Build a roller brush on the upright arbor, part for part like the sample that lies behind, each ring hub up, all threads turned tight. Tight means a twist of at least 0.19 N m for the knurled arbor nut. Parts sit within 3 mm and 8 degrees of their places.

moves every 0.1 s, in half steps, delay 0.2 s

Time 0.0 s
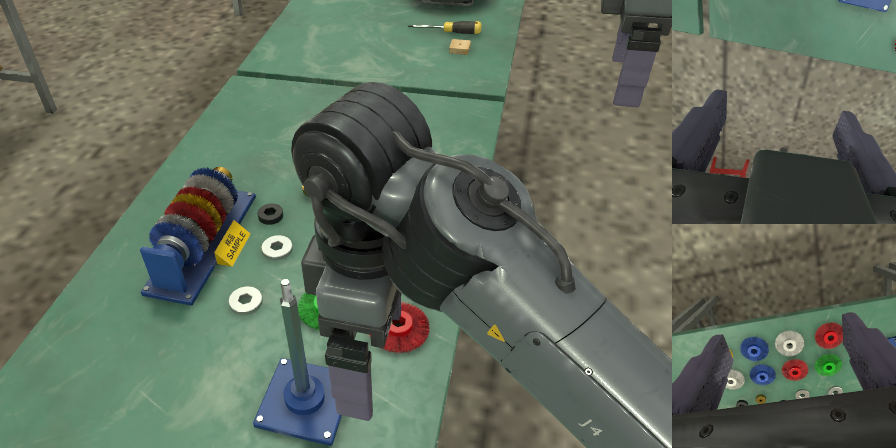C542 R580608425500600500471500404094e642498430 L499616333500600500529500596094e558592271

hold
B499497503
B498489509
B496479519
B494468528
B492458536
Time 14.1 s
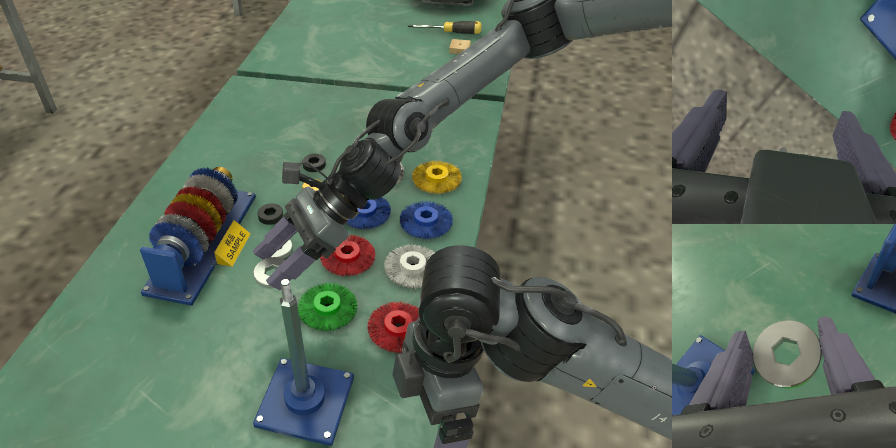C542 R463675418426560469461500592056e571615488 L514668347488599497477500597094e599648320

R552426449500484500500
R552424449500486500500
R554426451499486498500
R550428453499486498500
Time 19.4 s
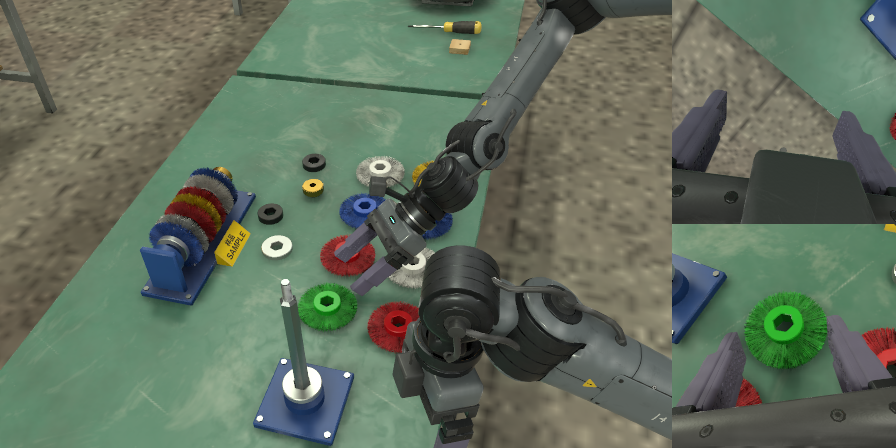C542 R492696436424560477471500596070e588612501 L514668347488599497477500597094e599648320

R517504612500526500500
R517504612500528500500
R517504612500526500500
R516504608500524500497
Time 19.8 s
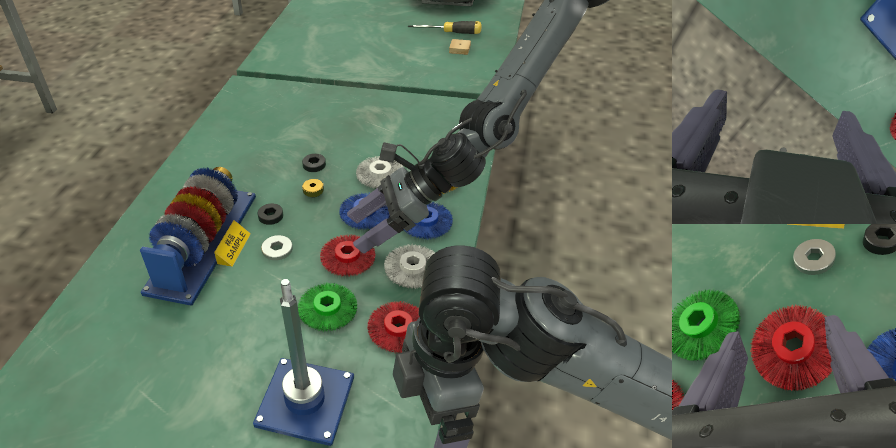C542 R496697461420560492490500600067e593604506 L514668347488599497477500597094e599648320

R513502593500522500500
R511502568500518500500
R506502537
R502502511
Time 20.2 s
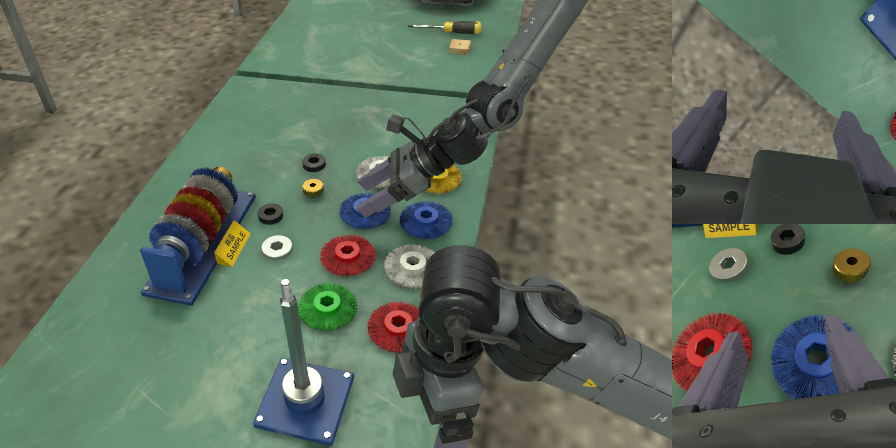C542 R499697484420560507509501600067e596598509 L514668347488599497477500597094e599648320

hold
hold
hold
hold
hold
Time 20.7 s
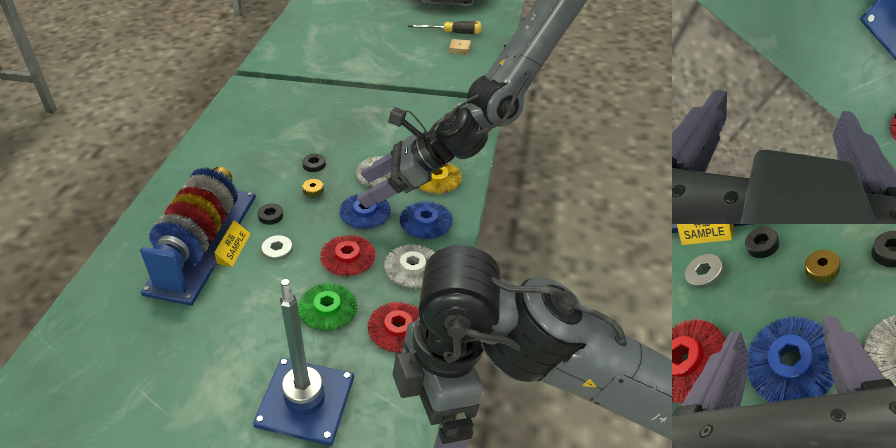C542 R500698489421560510513500599064e596597509 L514668347488599497477500597094e599648320

R496516501
R489534502
R491540501
R494534499500498500473
R498522501
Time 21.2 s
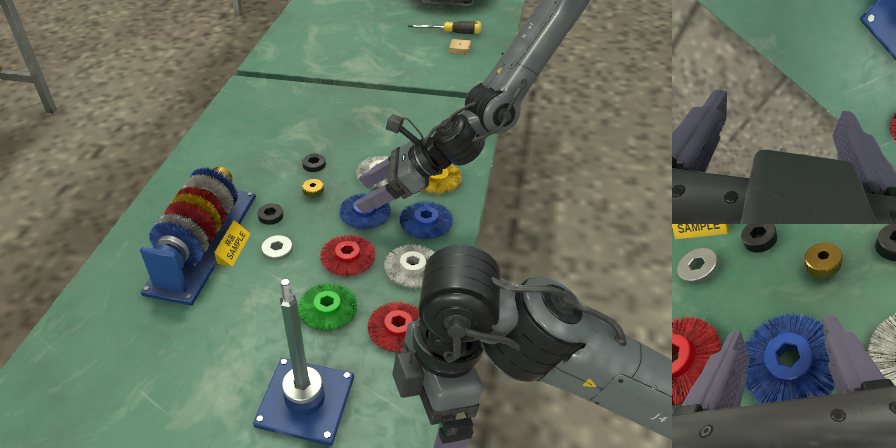C542 R498703489421560510513500599064e596600508 L514668347488599497477500597094e599648320

R499510503
R500504500
hold
hold
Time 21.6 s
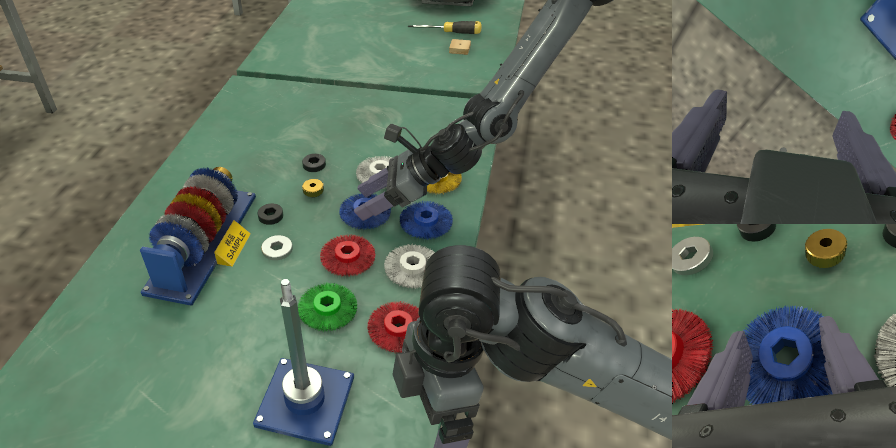C542 R498707489421560509512500599052e595605507 L514668347488599497477500597094e599648320

R500500500500500500490
R500500500500500500490
R499488498
R499464496
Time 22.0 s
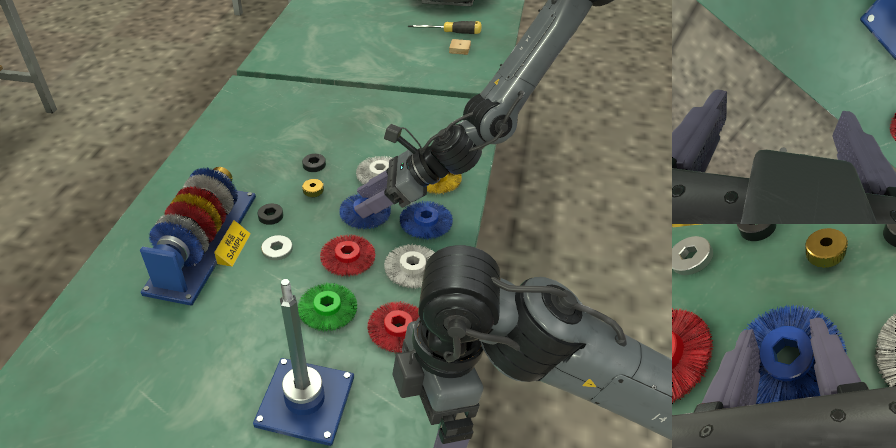C542 R498707489421560509512500599044e595605507 L514668347488599497477500597094e599648320

R494440480500496500500
R487428456500490500500
R482426432500484500500
R479430417500482500500
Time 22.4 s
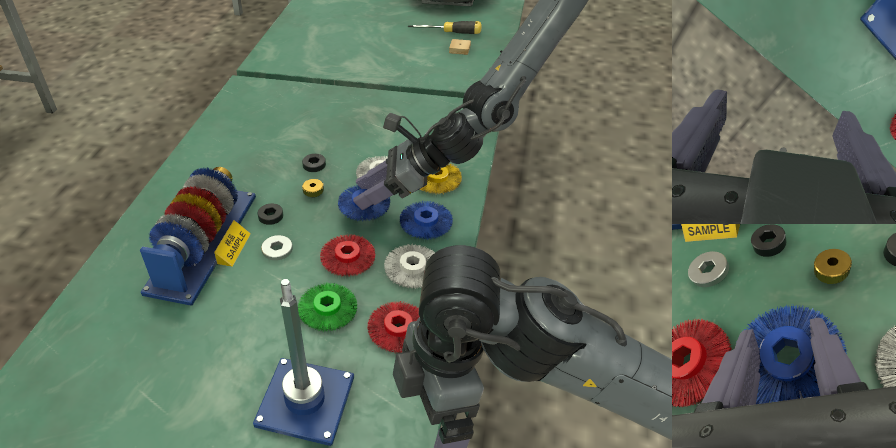C542 R497698486421560508510500600044e596600509 L514668347488599497477500597094e599648320

R477434411500480500500
R477434411500480500500
R477434411500480500500
R477436411500480500500
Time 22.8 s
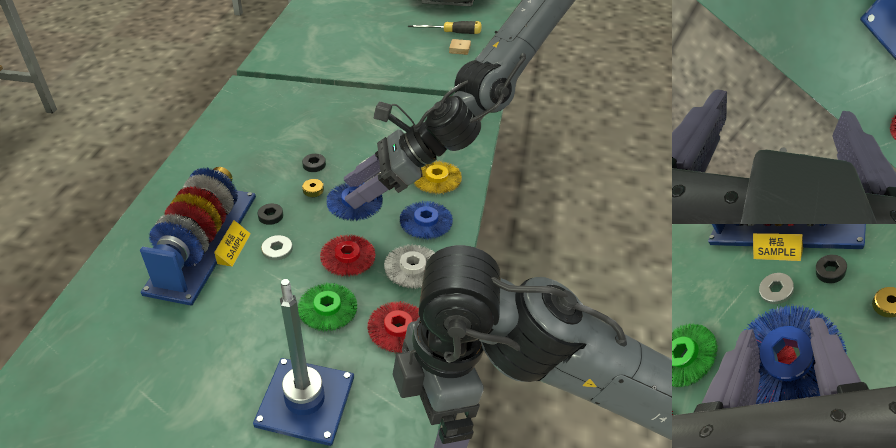C542 R493682468420560497496500600044e595593510 L514668347488599497477500597094e599648320

R477436411500478500500
R477434411500478500500
R479434413500480500500
R479434413499480498500e470516484
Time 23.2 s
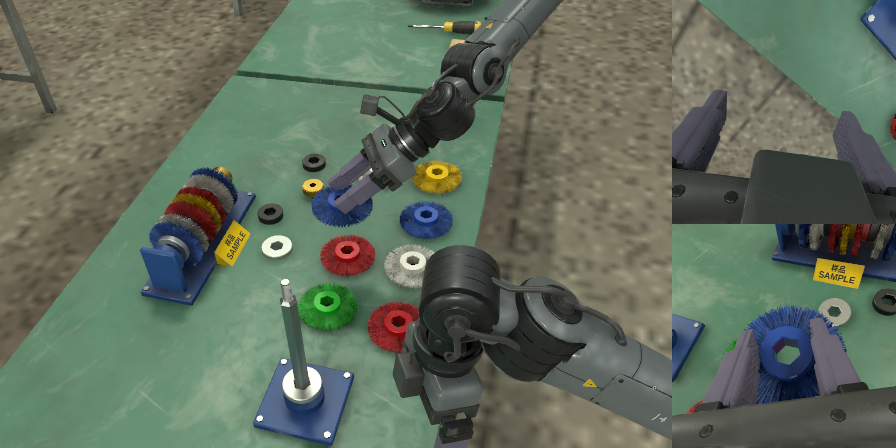C542 R488668448422560484480500598044e593593509 L514668347488599497477500597094e599648320

R477434411499480498500e462518480
R477434411500480500500
R480436412500480500500
R480434412498480501500
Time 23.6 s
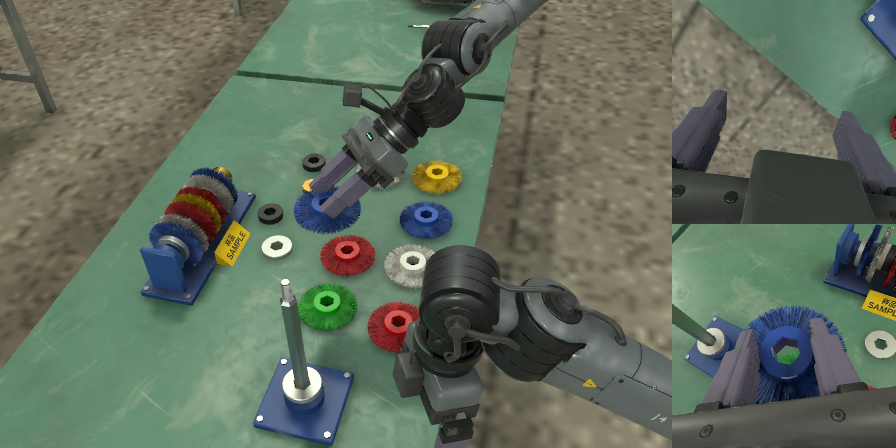C542 R483653429425560473466500594044e586596506 L514668347488599497477500597094e599648320

R478440408500480500500
R476452402500482500500
R476468398500484500500
R474488396500484500500
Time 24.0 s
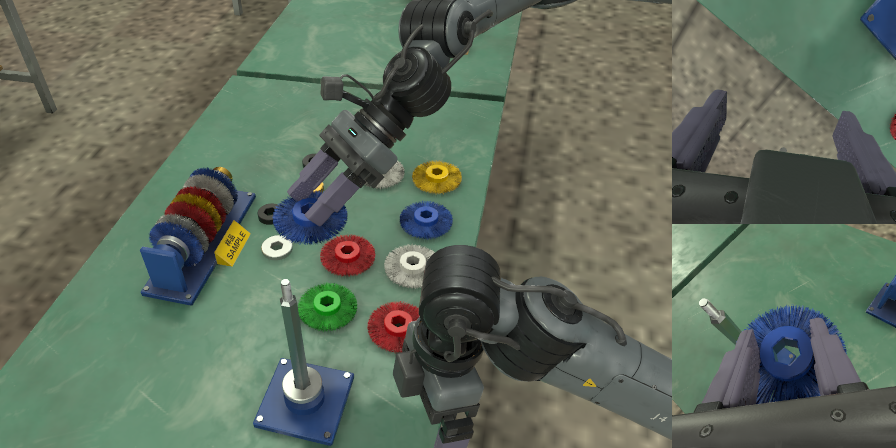C542 R478640409430560462452500588044e575602498 L514668347488599497477500597094e599648320

R477500404500486500500
R483504422500490500500
R489502452498494501500
R496502481
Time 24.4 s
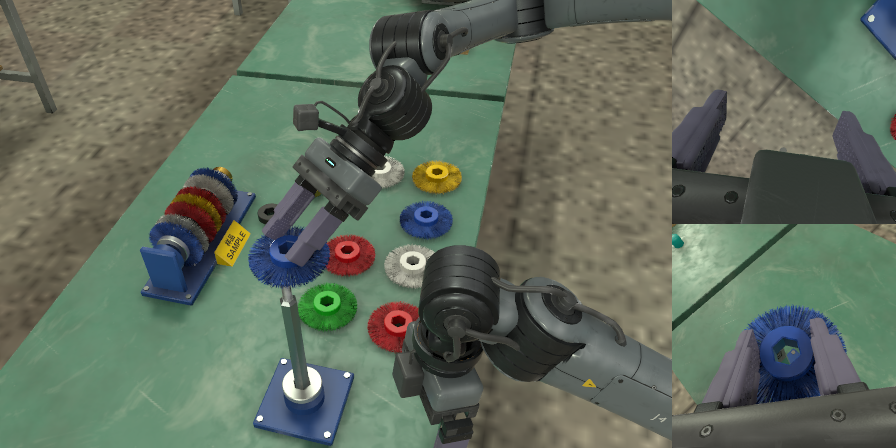C542 R473638387435560454442500582044e561609483 L514668347488599497477500597094e599648320

R501500497500500500500
hold
hold
R500520500
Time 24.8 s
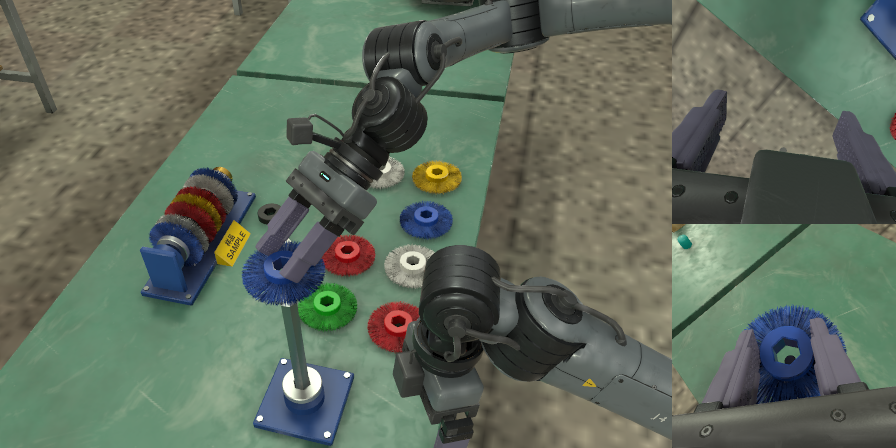C542 R472638383435560453441500581044e558610478 L514668347488599497477500597094e599648320

R500538500500498500500
R500546500
R500542500
R500536500
